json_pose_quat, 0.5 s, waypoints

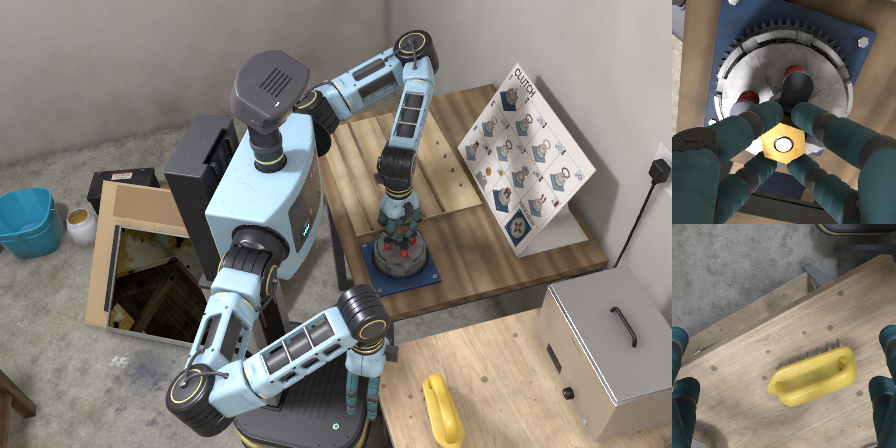R 340 -360 252, 0 0 -100, 0 100 0, 112, tips 19 -66 131, 19 66 131, -19 66 131, -19 -66 131. L 303 88 135, 1 0 -100, 71 70 0, 4, tips 18 12 131, 19 -8 132, -19 -12 131, -19 10 132. Base. Camera 511 -887 1335, -23 61 -76, 96 26 -8
{"right": {"position": [0.340, -0.360, 0.252], "rotation": [0.000, 0.001, 1.000, 0.002], "gripper": 0.112, "thumb": [0.019, -0.066, 0.131], "index": [0.019, 0.066, 0.131], "middle": [-0.019, 0.066, 0.131], "ring": [-0.019, -0.066, 0.131]}, "left": {"position": [0.303, 0.088, 0.135], "rotation": [0.003, 0.385, 0.923, -0.001], "gripper": 0.004, "thumb": [0.018, 0.012, 0.131], "index": [0.019, -0.008, 0.132], "middle": [-0.019, -0.012, 0.131], "ring": [-0.019, 0.010, 0.132]}, "base": [0.000, 0.000, 0.000]}

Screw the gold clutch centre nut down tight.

{"right": {"rotation": [0.001, 0.001, 1.000, 0.001]}, "left": {"position": [0.304, 0.088, 0.135], "rotation": [0.001, 0.656, 0.755, -0.001], "gripper": 0.000, "thumb": [0.018, 0.004, 0.129], "index": [0.019, 0.001, 0.127], "middle": [-0.019, -0.002, 0.127], "ring": [-0.019, 0.003, 0.128]}}
